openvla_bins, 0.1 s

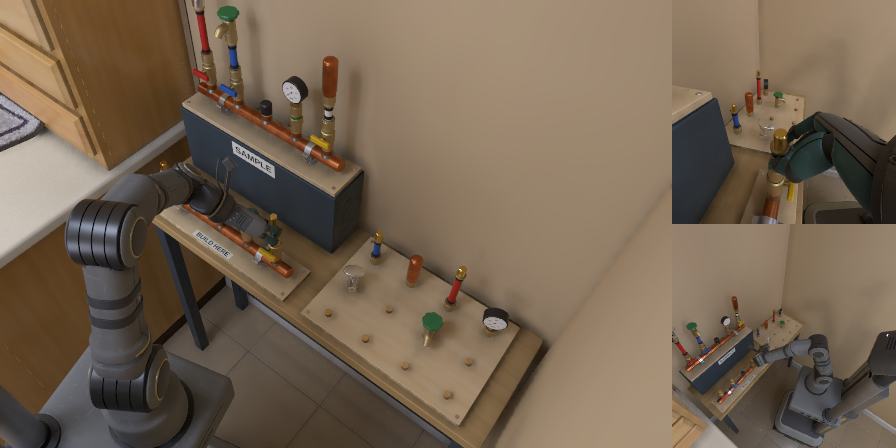R -130 10 1189, 41 16 90, 67 61 -42, 8, tips 12 28 104, 18 49 106, 0 49 105. Base. Camera 1105, 4 -62 -78

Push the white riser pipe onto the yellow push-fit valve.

128 128 128 128 128 128 30 128 128 128 128 128 128 128 128 128 128 128 128
